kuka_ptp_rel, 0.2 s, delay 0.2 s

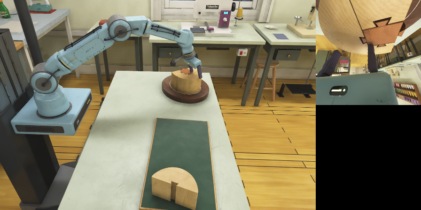R joints -17 55 3 56 -16 61 -28, 749 235 985, 26 14 -95, -49 87 -1, 72. Torso joints 531. Base. Camera 619 -940 1558, -4 82 -57, 100 5 0

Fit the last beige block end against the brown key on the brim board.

PTP_REL {A1 0.86, A2 -3.47, A3 -4.53, A4 6.84, A5 6.23, A6 -3.83, A7 8.14}
